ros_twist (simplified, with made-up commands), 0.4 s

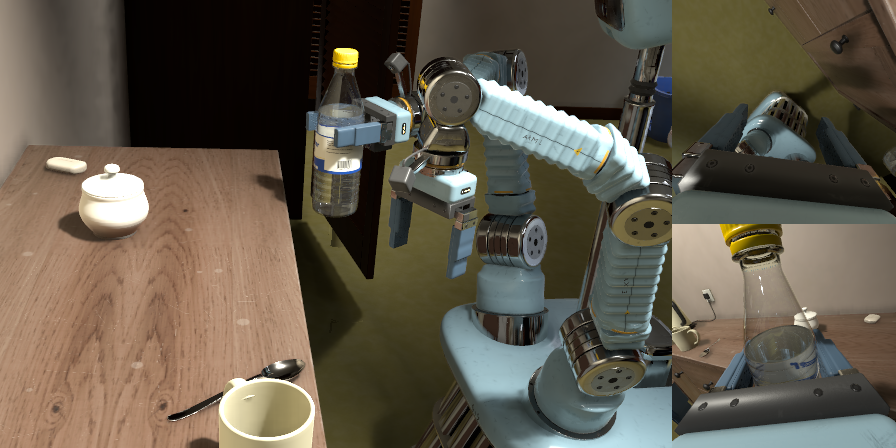R 520 70 1011, 93 38 -2, 38 -93 0, 72. L 415 290 913, 0 0 -100, 53 -85 0, 94. Camera 731 1200 1398, -18 -88 -43, -98 17 7

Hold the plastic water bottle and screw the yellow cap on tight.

right_twist: {linear: {x: 0.170, y: 0.016, z: 0.041}, angular: {x: 0.00, y: 0.00, z: 0.00}}
right_gripper: {position: 0.066}
left_twist: {linear: {x: 0.000, y: 0.000, z: 0.000}, angular: {x: 0.00, y: 0.00, z: 0.00}}
left_gripper: {position: 0.094}
